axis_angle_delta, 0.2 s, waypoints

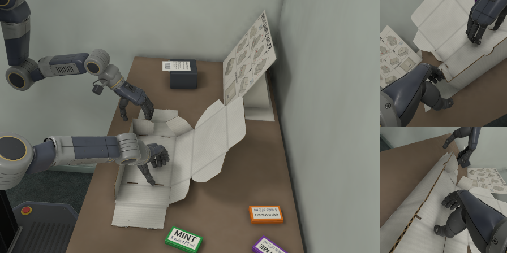R 547 -79 18, 32 2 -95, 3 100 3, 58, tips 15 10 124, 21 83 125, 4 83 125, -12 84 122, -27 86 110. L 456 138 55, 3 0 -100, -100 8 -3, 57, tips 15 -11 124, 21 -82 126, 4 -83 125, -12 -84 122, -27 -83 111. Base. Camera 667 -943 895, -1 78 -62, 100 5 4

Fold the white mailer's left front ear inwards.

right position: -0.1 -0.1 -1.5; rotation: -0.92 0.35 -0.18 1.1; gripper: 6.5; thumb: 0.1 -0.2 0.1; index: 0.3 0.9 0.0; middle: 0.0 0.0 0.0; ring: 0.0 0.0 0.0; little: 0.0 0.0 0.0
left position: 0.5 -1.2 0.0; rotation: -0.03 1.00 -0.02 1.7; gripper: 5.7; thumb: 0.0 0.0 0.0; index: 0.1 -0.2 0.0; middle: 0.0 0.0 0.0; ring: 0.0 0.0 0.0; little: -0.1 -0.3 -0.1
base: 0.1 0.0 0.0
